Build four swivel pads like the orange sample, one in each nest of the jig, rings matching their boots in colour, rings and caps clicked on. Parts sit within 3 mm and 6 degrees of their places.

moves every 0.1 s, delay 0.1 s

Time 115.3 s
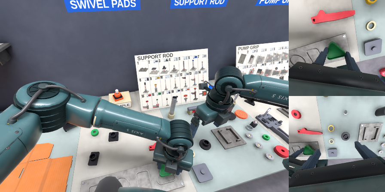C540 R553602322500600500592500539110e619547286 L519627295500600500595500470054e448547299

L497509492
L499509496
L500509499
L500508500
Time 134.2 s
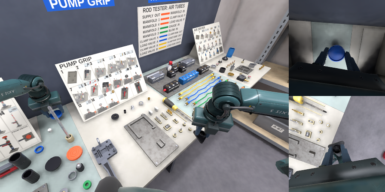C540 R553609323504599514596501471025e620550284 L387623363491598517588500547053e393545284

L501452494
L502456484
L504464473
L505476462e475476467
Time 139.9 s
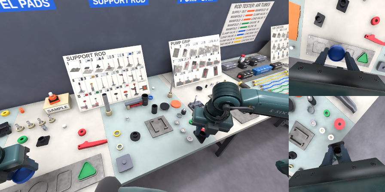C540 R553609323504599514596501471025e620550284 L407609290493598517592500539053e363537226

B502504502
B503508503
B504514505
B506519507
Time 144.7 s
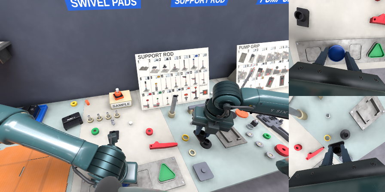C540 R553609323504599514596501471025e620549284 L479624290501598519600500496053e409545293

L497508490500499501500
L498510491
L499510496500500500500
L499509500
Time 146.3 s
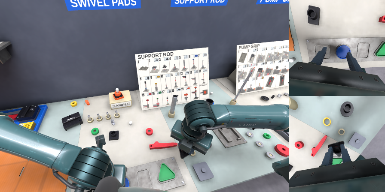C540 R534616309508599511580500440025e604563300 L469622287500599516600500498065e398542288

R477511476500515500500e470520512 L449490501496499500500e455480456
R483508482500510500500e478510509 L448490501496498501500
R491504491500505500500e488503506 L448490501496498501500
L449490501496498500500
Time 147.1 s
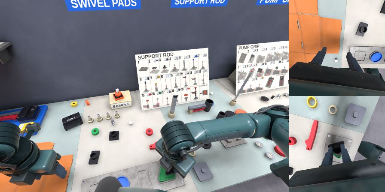C540 R522621298511599509564500423025e590573306 L424613289500600505600499503065e366532245

R500500500500501500500 L464493501497499501500
L476495501
L488497500
hold
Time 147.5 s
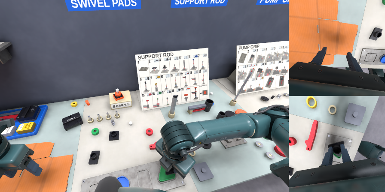C540 R522621298511599509563500422025e590573306 L408610289500600500600500504065e363534232

hold
L501501500499500500500
hold
L500500500
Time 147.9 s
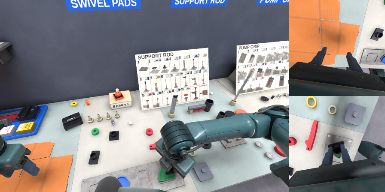C540 R522621298511599509563500422025e590573306 L407609289500600500600500504065e363534232

R499500500
R492503496e491499506
R486506493e483499511
R488509495e486501507
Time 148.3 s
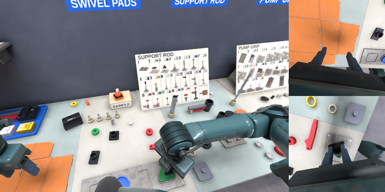C540 R521622298511599509563500422025e588573307 L407609289500600500600500504065e363534232

R494511497
R498511499
R500510499
hold
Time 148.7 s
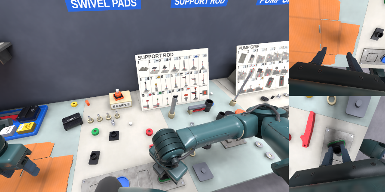C540 R517627296511599509563500422025e585575309 L407610289500600500600500504065e363534232

R500502500
hold
hold
R500502500499500500511
hold
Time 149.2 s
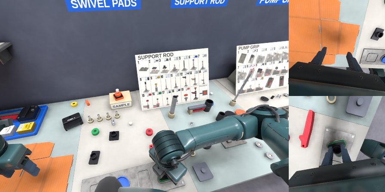C540 R517628296511599509563500422027e585575309 L407610289500600500600500504065e363534232

R500501500500500500500
hold
R501495500
R501487501500499500500
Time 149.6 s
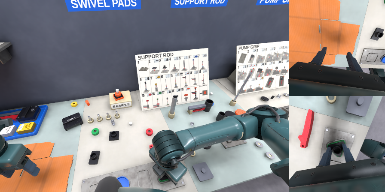C540 R518627296511599509563500422036e585575309 L407610289500600500600500504065e363534232

R509482506499496501500
R521482514498492501500
R532488521497489501500
R538496525497487502500
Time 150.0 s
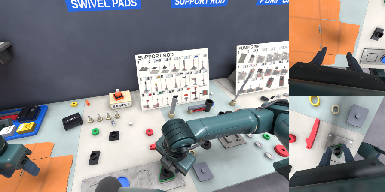C540 R524621300509599508570499428036e591569308 L407610289500600500600500504065e363534232

R541501526497486502508
R542502526497485502500
R542503526497485502500
R542504526497486502500
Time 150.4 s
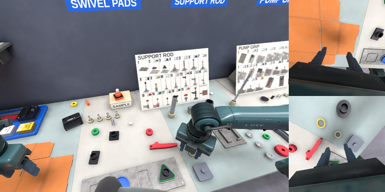C540 R545621313504600504585499447044e614555291 L407610289500600500600500504065e363534232

R541505525497486502500
R541506523497486502500
R535505520498488501500
R525503514498491500500
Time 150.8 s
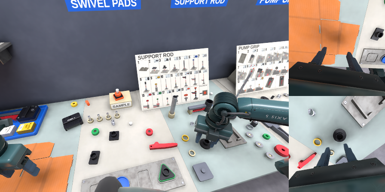C540 R562623323500600500594500465044e621549281 L407610289500600500600500504065e363534232

R514502508499495500500
hold
R501500501
hold
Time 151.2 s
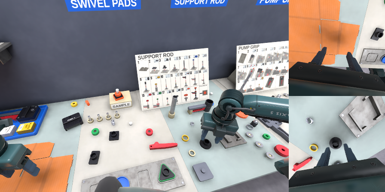C540 R566624325500600499595500469044e622548280 L407610289500600500600500504065e363534232

hold
R498509501
R497517503
R498518502
R499513500
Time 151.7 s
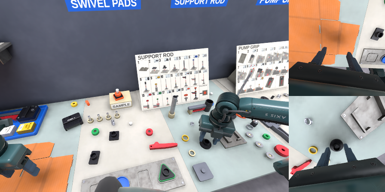C540 R565628326500600499595499469044e621550281 L407610289500600500600500504065e363534232

R500507500501500500500
hold
hold
R500499500500500500470
hold
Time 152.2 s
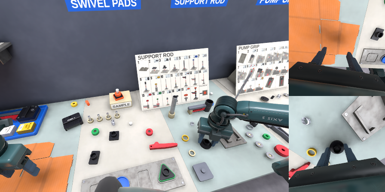C540 R565631326500600500595500469044e621551282 L407610289500600500600500504065e363534232

R500500500
hold
hold
hold
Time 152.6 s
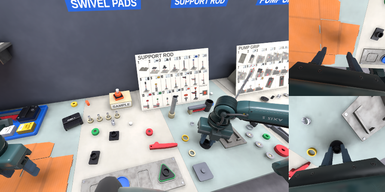C540 R565631326500600500595500469025e621551282 L407610289500600500600500504065e363534232

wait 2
R498489499500498500500
R494478497500496500500
R480473493500493500500
R465475488500490500500
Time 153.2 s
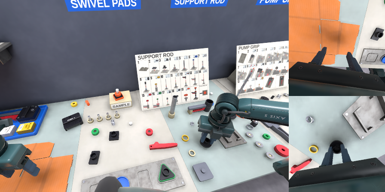C540 R563625325500600500596500473024e620550282 L407610289500600500600500504065e363534232

R456484485499488500500
R453493483499487500500e479511530
R451497482500488501500e473511533
R451499482500488501500e468515533
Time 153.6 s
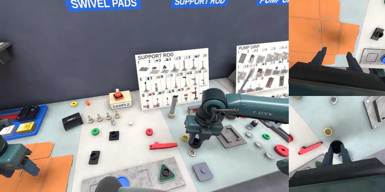C540 R546619319500600500599499489024e615553291 L407610289500600500600500504065e363534232

R451500482500488500500
R450500482500488500500
R450500482500488501500
R451500482500488501500
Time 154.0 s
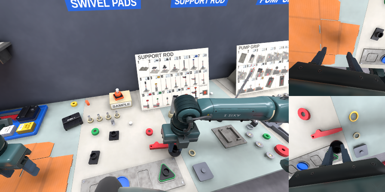C540 R524618312500600500600500508024e598560306 L407609289500600500600500504065e363534231

R451500482500488500500
R450501482500488500500
R450501482500488500500
R451502482500488501500
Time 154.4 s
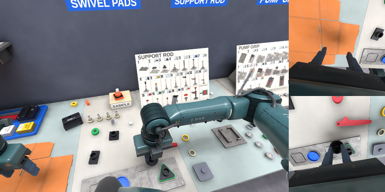C540 R502618304500600500597500526024e575566317 L407609289500600500600500504065e363534232

R452504483500488501500
R456506484500489500500
R467505487500492500500
R479503492500496501500
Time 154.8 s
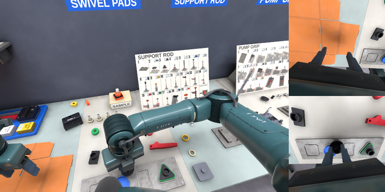C540 R480620296501600500590499543024e551569319 L407609289500600500600500504065e363534232

R490502497
hold
hold
hold
